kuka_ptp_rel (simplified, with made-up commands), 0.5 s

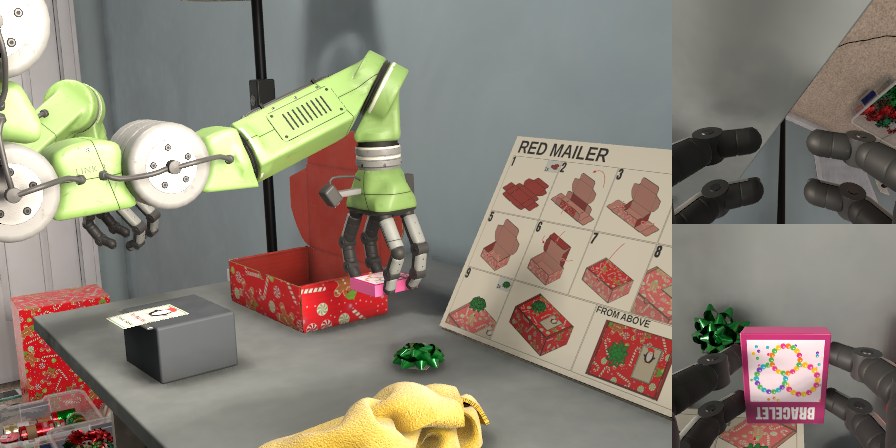R joints 24 0 81 28 53 -139 -40, 514 -393 862, 0 -1 -100, 35 94 -1, 51, tips 18 -32 146, 18 35 146, -18 34 147, -18 -33 146. L joints -12 -14 60 78 41 -130 -30, 541 123 860, 36 2 -93, -5 100 0, 27, tips 18 21 130, 18 -22 130, -18 -21 131, -18 21 131. Torso joints 622. Base. Camera -498 -1027 1169, 80 56 -19, 57 -82 -5

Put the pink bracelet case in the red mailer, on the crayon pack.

R: PTP_REL {A1 -13.06, A2 5.36, A3 -1.41, A4 -5.48, A5 -2.51, A6 3.72, A7 11.92}
R: GRIP(36.4)
L: PTP_REL {A1 0.01, A2 -0.05, A3 0.02, A4 0.05, A5 0.02, A6 -0.02, A7 0.00}
L: GRIP(27.0)
